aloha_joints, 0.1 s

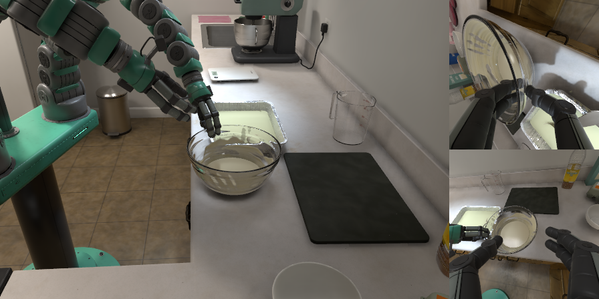R joints 53 4 -22 17 90 26 22, 735 -268 283, 63 41 -66, 47 -88 -10, 70, tips 0 -44 146, 12 43 147, -12 43 147. L joints -22 9 10 23 10 8 -52, 733 -44 98, 50 -44 -75, -45 61 -65, 1, tips 0 9 144, 12 -9 146, -12 -9 146. Camera 995 -954 597, -21 84 -51, 97 25 2
[-0.391, 0.161, 0.179, 0.399, 0.175, 0.141, -0.907, 0.00, 0.000, 0.009, 0.144, 0.012, -0.009, 0.146, -0.012, -0.009, 0.146, 0.932, 0.069, -0.387, 0.303, 1.576, 0.457, 0.376, 0.55, 0.000, -0.044, 0.146, 0.012, 0.043, 0.147, -0.012, 0.043, 0.147]

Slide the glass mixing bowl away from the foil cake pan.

[-0.434, 0.176, 0.247, 0.366, 0.126, 0.176, -1.034, 0.00, 0.000, -0.007, 0.138, 0.012, 0.016, 0.131, -0.012, 0.016, 0.130, 0.983, 0.057, -0.377, 0.306, 1.513, 0.476, 0.361, 0.56, 0.000, -0.044, 0.146, 0.012, 0.043, 0.147, -0.012, 0.043, 0.147]
